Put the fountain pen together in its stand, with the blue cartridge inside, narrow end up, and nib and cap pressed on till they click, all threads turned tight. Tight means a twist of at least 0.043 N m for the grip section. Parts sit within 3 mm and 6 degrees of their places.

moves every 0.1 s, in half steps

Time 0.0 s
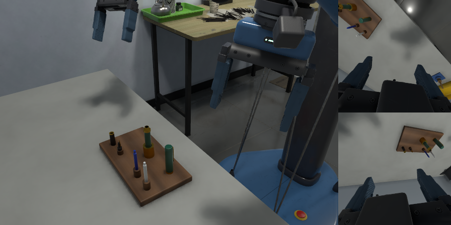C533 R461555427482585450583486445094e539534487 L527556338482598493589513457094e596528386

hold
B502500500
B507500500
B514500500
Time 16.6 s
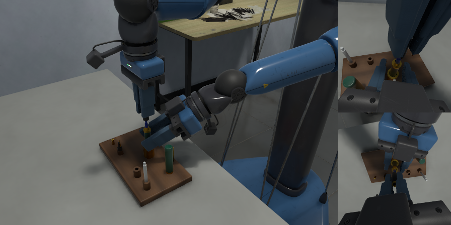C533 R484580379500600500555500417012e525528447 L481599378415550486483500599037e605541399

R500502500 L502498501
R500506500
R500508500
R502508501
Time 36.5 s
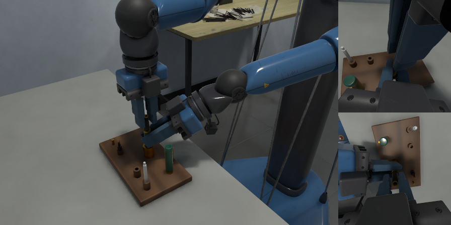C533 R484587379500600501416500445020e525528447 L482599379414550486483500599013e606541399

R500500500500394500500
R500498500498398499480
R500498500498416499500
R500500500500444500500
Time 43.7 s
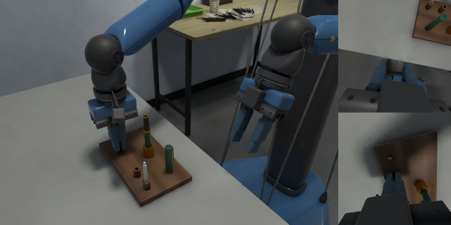C533 R466605381500600499587500549005e512518440 L535592364466591476444500583036e629540407

R502450501
R506424501
R516408499
R533406496503500499500
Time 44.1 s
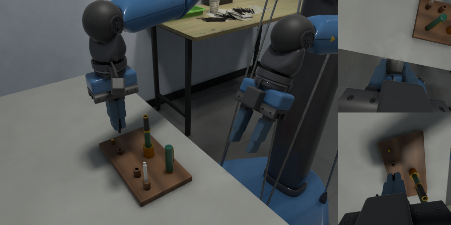C533 R468590381500600499587501549005e516523444 L535592364466591476444500583036e629540407

R549416495
R558442495
R561468494
R549488495
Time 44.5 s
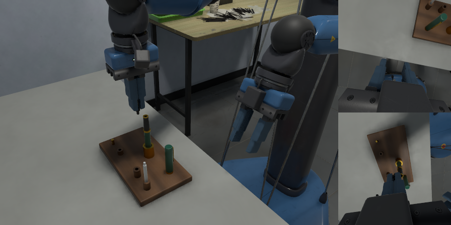C533 R481576379500600500587500549005e523527446 L535592364466591476444500583036e629540407

R532498498
R516502499
hold
hold
hold
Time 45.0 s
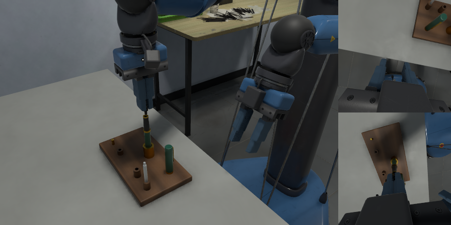C533 R484577379500600500587500549005e525528447 L535592364466591476444500583036e629540407

hold
R498500499
R498504499
R498508499
R500508500
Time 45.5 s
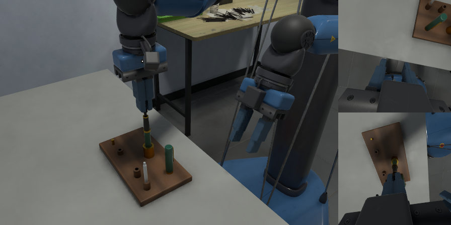C533 R484578379500600500587500549005e525528447 L535592364466591476444500583036e629540407

R500508500
R500510500
R500510500
R502510501
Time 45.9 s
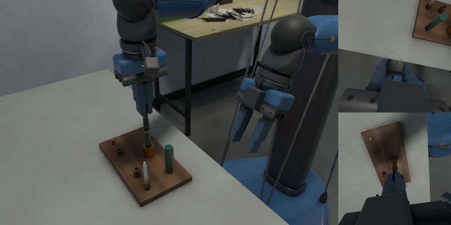C533 R484580379500600500587500549005e525528447 L535592364466591476444500583036e629540407

R502510501
R501512503
R499516502
R499518502
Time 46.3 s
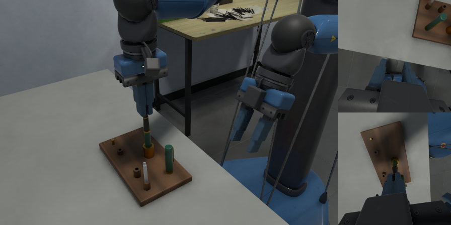C533 R484580379500600500587500549005e525528447 L535592364466591476444500583036e629540407

R501518503
R501514503
R501510503
R501506503
R501502503501500498529
